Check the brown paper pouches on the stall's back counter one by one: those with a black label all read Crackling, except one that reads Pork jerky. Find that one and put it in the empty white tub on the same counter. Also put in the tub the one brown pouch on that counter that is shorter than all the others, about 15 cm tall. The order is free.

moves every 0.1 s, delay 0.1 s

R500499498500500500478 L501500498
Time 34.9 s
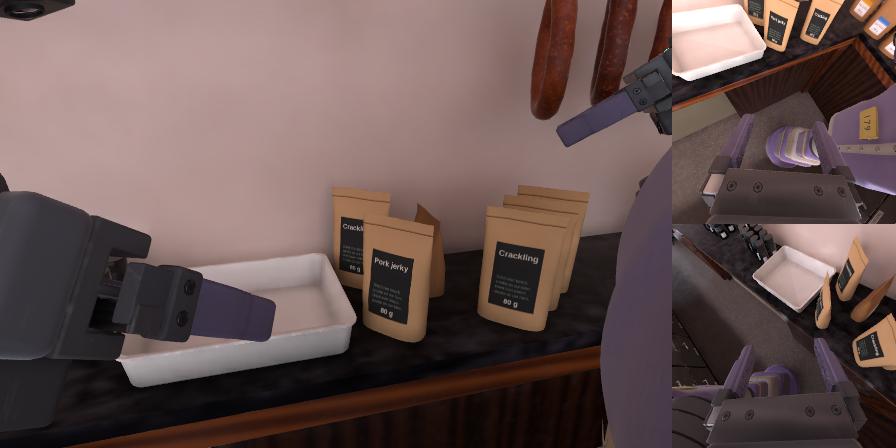C521 R552515345425558532546510588068e608539330 L483526290537561570592489462068e461538219

R495499504499500498500
R486497514498500494500 L500499499
R477496523498500491500
R470496528497501490500
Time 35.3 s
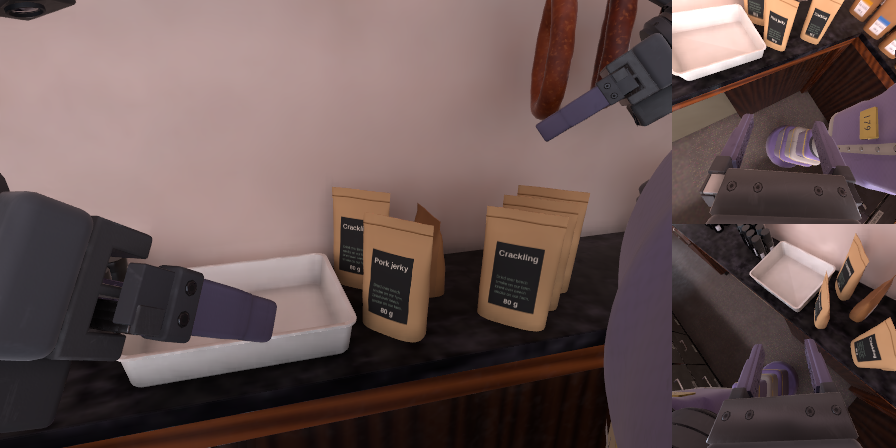C521 R546515351431565530547509588046e607532336 L483526290537561570592489462068e461538220

R467497531497501489500
R467500532497501489500
R468503532498502490500
R469506532498502490500
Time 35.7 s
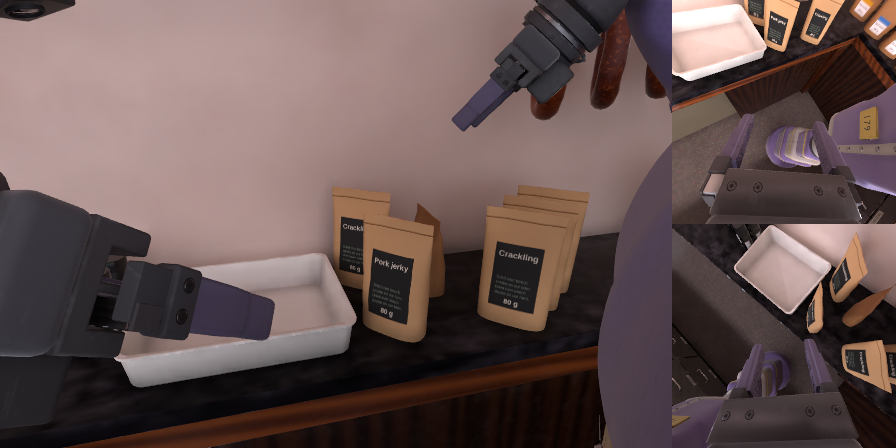C521 R530515365443578528549505587046e596519349 L483526290537561570592489462068e461538220

R471513532499502492500
R474521532500503494500
R482528530501503497500
R491535527502503499500
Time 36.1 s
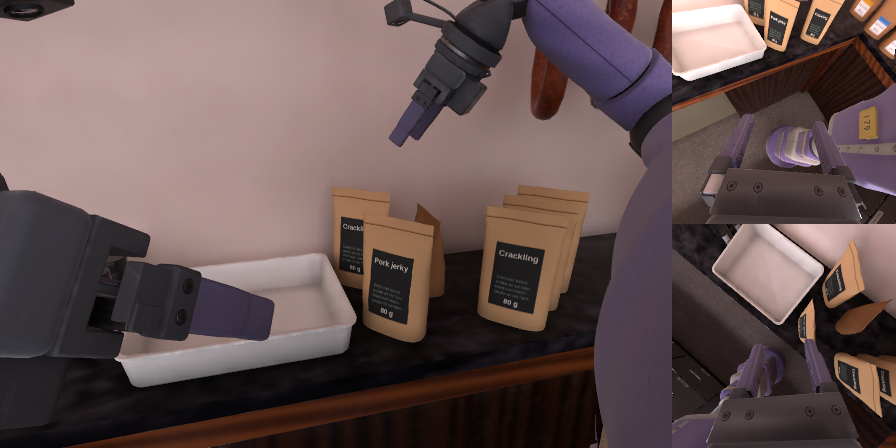C521 R518525379452583528552501585046e587515355 L483526290537561570592489462068e461538219

R501538523503502502500
R510538519504502504500
R514533516504501504500
R513526513503500503500e512506492
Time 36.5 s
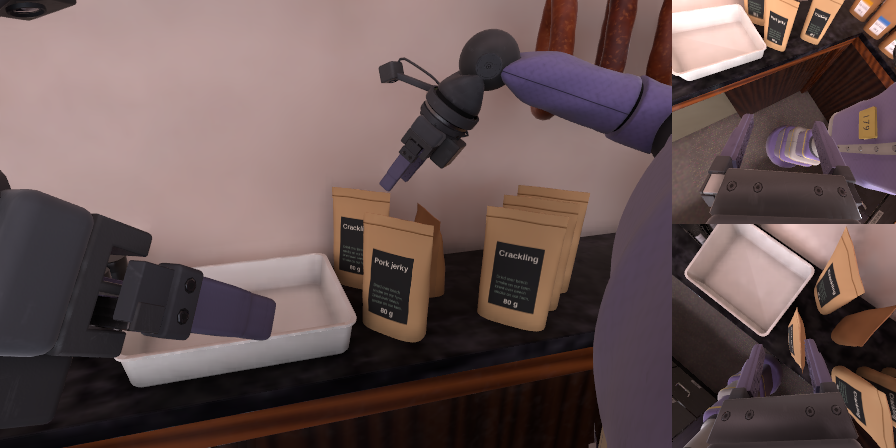C521 R521541389450580532554500584046e594518351 L483526290537561570592489462068e461538219

R509516508 L500500498
R504506503
hold
hold
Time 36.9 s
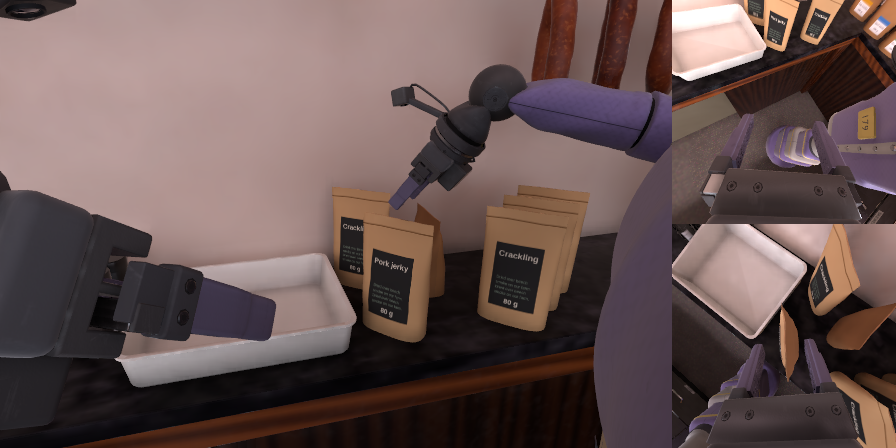C521 R523546392449579533554500584046e596519349 L483526290537561570592489462068e461538220

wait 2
R501498498
R500498497
R500498497
hold
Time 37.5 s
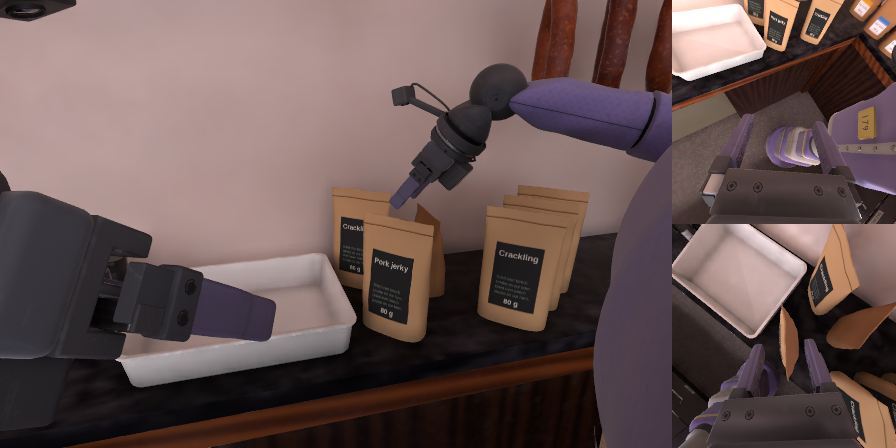C521 R523545391449579533554500584046e596519349 L483526290537561570592489462068e461538220

hold
R500501498
R498509500
R496519502
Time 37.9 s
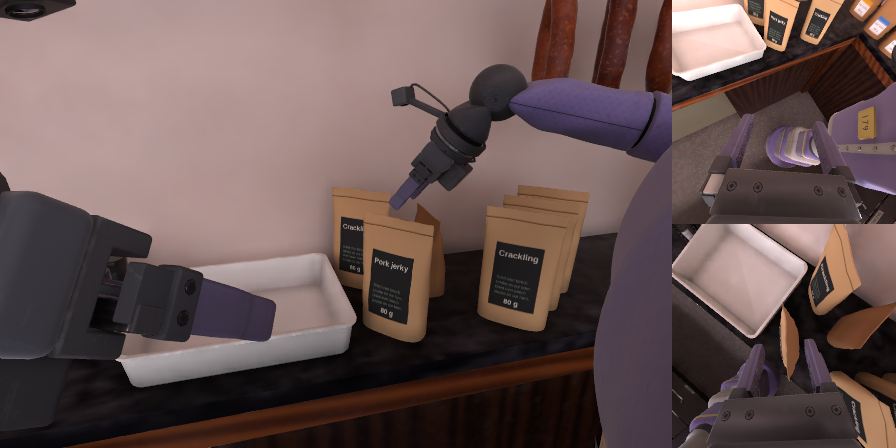C521 R522547391449579533554500584046e596519349 L483526290537561570592489462068e461538220

R496524502501501501500
R497524501
R498520500
R499516500
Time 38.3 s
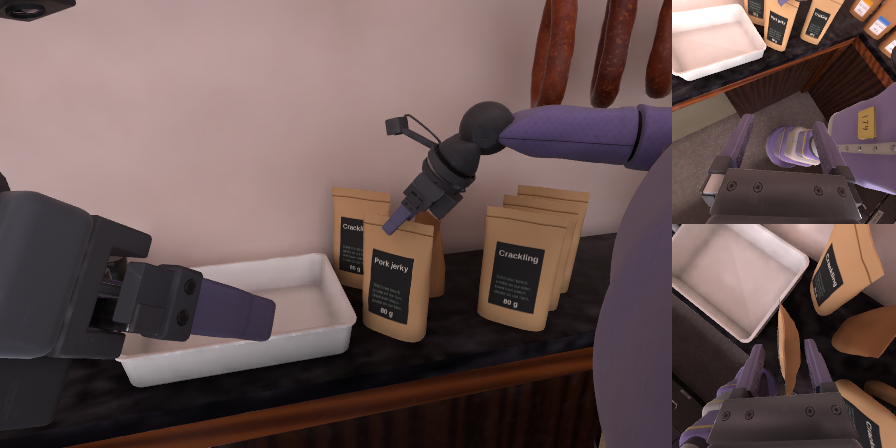C521 R521558393448579534555500583046e595519350 L483526290537561570592489462068e461538220

R500508499
hold
R501499498
hold
R500499498500500500462
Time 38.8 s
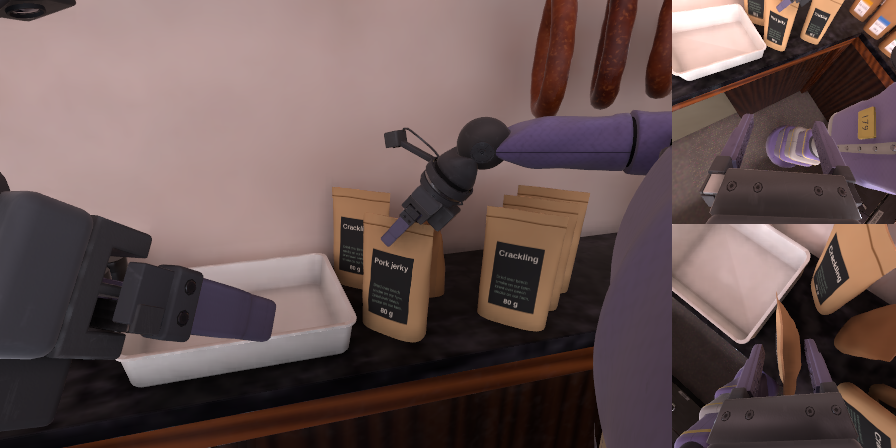C521 R521560393448579534555500583046e595519350 L483526290537561570592489462068e461538220

hold
hold
hold
hold
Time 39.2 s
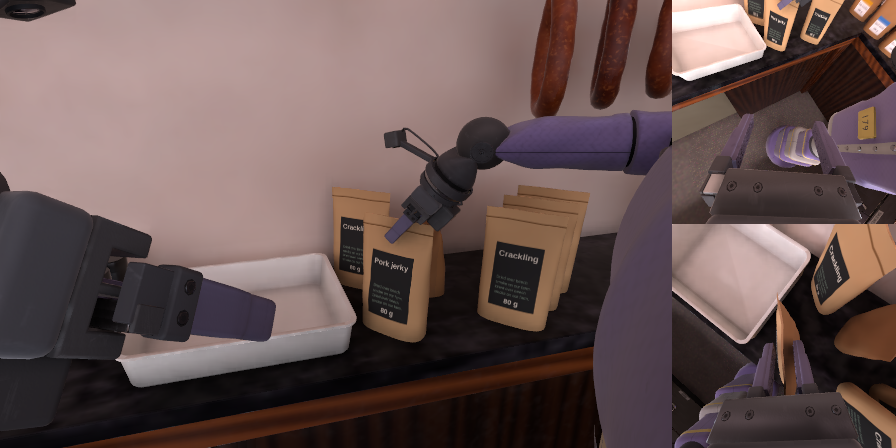C521 R520560393448579534555500583011e595519350 L483526290537561570592489462068e461538220

R501499499500500500496
hold
hold
R500498498
R501492497
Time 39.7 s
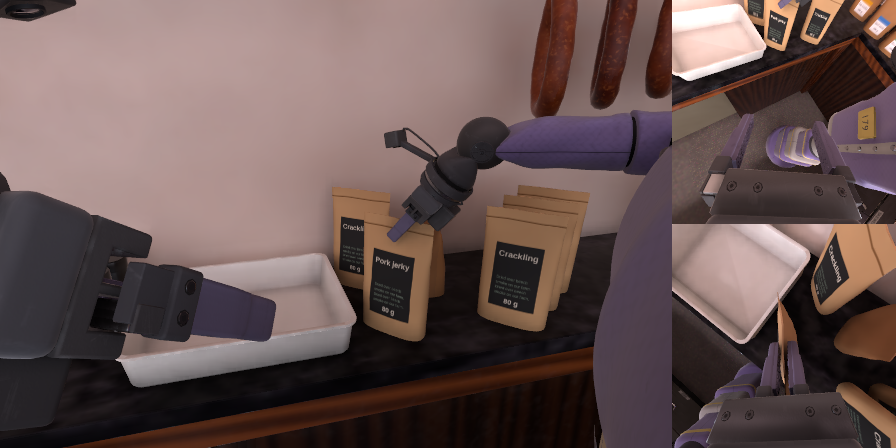C521 R521560393448579534555500583008e595519350 L483526290537561570592489462068e461538220

R502484497499500500500
R500475497
R497468497
R492469498501501500500
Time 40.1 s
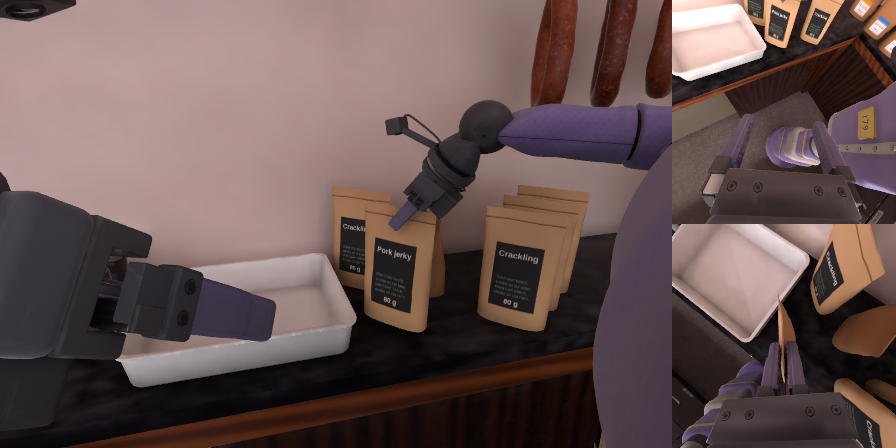C521 R521552392449579533555501583007e595519350 L483526290537561570592489462068e461538220

R489476499
R492486499500501500500
hold
hold
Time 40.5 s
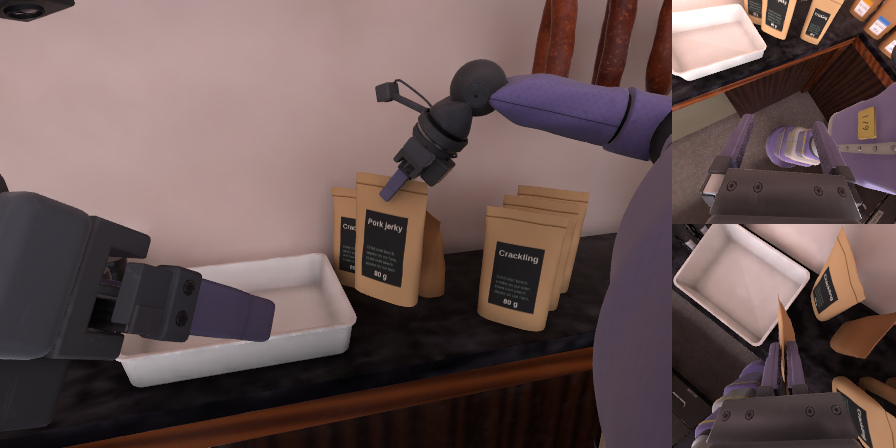C521 R517544392449579534556500583007e591518353 L483526290537561570592489462068e461538220

hold
R492492499
R482485500500501500500
R469484501
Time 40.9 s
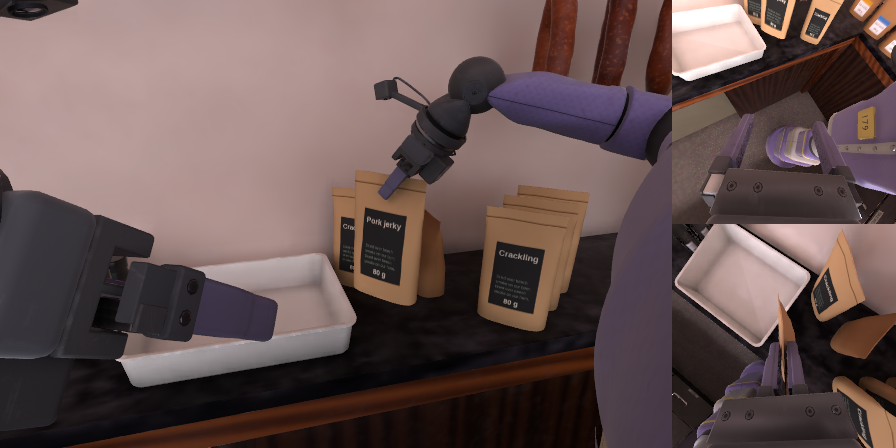C521 R515542392449579534556501583007e587518355 L483526290537561570592489462068e461538220

R460486500501502500500e462492517
R455494500e459490515 Le501498499
R453502500501501501500
R452508499501501501500
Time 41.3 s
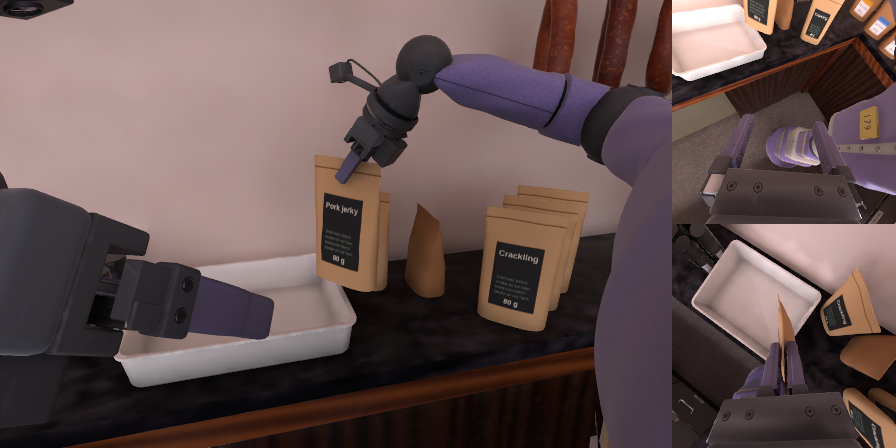C521 R496538393450579536558500581007e570515361 L483526290537561570592489462068e461538219

R453513498
R453515497500502500500
R454516495500503500500
R454515494501503501500
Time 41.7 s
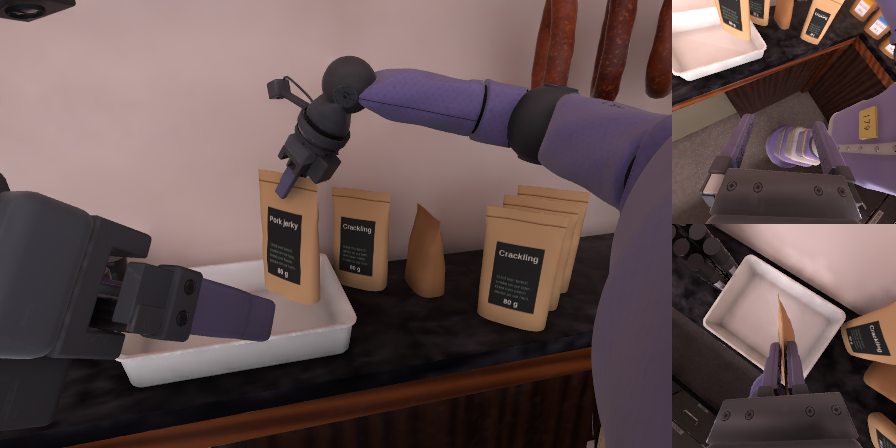C521 R475544392451579537560500580007e550515361 L483526290537561570592489462068e461538219

R455514495501503501500
R463518496501503500500
R473522497501503500500
R486522498
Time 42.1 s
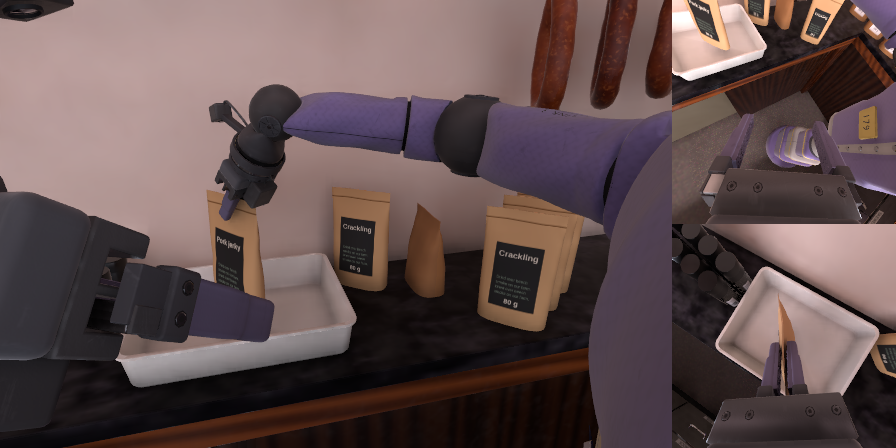C521 R457552390453579540564499577007e532518356 L483526290537561570592489462068e461538219

R496518498500500501500
R502510499
R503502499
hold
